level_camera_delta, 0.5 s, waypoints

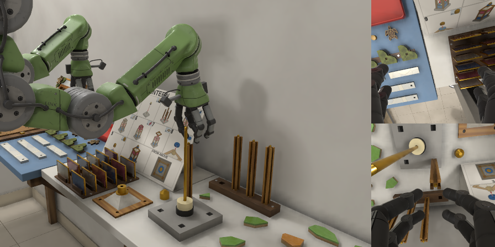R 32 340 977, 15 98 11, -61 0 79, 28, tips 19 -22 146, 18 22 147, -18 22 146, -18 -21 146. L -362 338 1311, 0 100 0, 47 0 -88, 126, tips 18 74 147, 18 -74 147, -18 -74 147, -18 74 147. Base. Camera 561, 0 30 95, 100 -1 0

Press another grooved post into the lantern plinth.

R671502531499492501499t500500500i500500500m500500500r500501500 L501500500500500500500 B500500500
